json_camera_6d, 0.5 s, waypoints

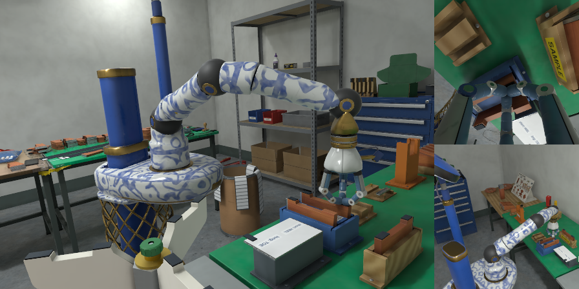R 317 149 769, 7 97 22, -41 23 -89, 0, tips 0 -8 133, 7 4 133, -7 4 134. Base. Camera 431, -8 -97 -22
{"arm": {"position": [0.317, 0.149, 0.769], "rotation": [0.911, 0.029, -0.410, -0.406, 0.228, -0.885], "gripper": 0.000, "thumb": [0.000, -0.008, 0.133], "index": [0.007, 0.004, 0.133], "middle": [-0.007, 0.004, 0.134]}, "base": [0.000, 0.000, 0.000]}

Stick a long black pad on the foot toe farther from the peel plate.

{"arm": {"position": [0.318, 0.166, 0.773], "rotation": [0.911, 0.029, -0.411, -0.406, 0.228, -0.885], "gripper": 0.006, "thumb": [0.000, 0.009, 0.121], "index": [-0.014, -0.008, 0.114], "middle": [0.015, -0.008, 0.114]}, "base": [0.000, 0.000, 0.000]}
